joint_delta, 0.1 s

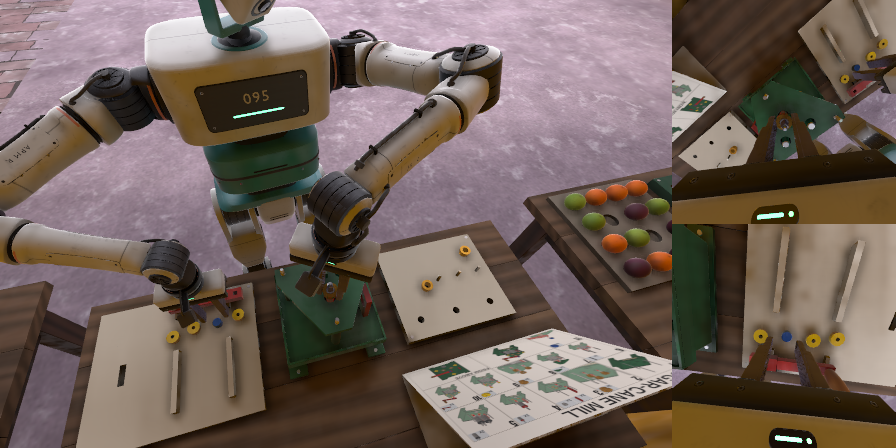R joints 79 56 -104 122 -108 74 -105, 357 -225 40, 0 0 -100, -10 -100 0, 42. L joints 108 16 -105 86 111 -81 30, 470 34 226, -2 -3 -100, -59 -81 4, 28. Torso joints 386. Base. Camera 688 -46 760, -54 22 -81, 35 94 2

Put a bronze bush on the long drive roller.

L485502497498493511497472 B500500500
